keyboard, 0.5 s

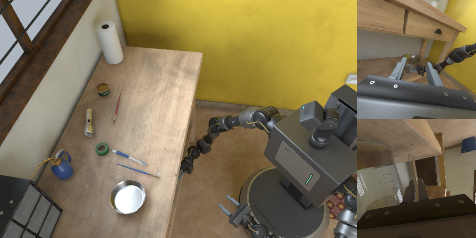R -111 1751 828, -56 20 -80, 82 3 -56, 10. L 147 1420 545, -69 6 72, 72 0 69, 50. Camera 2104, -4 80 60, 100 6 0

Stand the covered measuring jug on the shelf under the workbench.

R> f4 x9
